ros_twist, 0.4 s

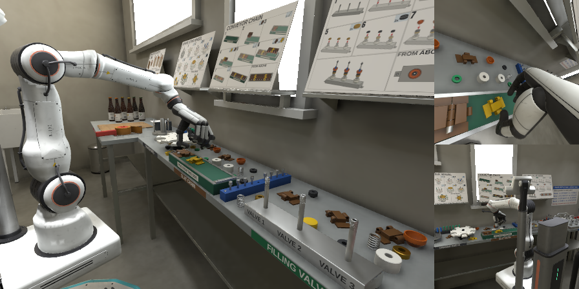R 532 -94 96, -12 -8 -99, 55 -83 -1, 28, tips 23 32 155, 24 101 156, 9 62 105, -14 57 94, -30 56 85. Base. Camera -106 -788 364, 72 64 -25, 67 -75 1

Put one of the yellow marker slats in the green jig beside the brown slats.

twist: {linear: {x: -0.002, y: 0.001, z: -0.055}, angular: {x: -0.04, y: 0.09, z: -1.13}}
gripper: {position: 0.027}
thumb: {thumb_x: 0.000, thumb_y: 0.000, thumb_z: 0.000}
index: {index_x: 0.000, index_y: 0.000, index_z: 0.000}
middle: {middle_x: 0.000, middle_y: 0.000, middle_z: 0.000}
ring: {ring_x: 0.000, ring_y: 0.000, ring_z: 0.000}
little: {little_x: 0.000, little_y: 0.000, little_z: 0.000}
cmd_vel: {linear: {x: 0.000, y: 0.000}, angular: {z: 0.000}}
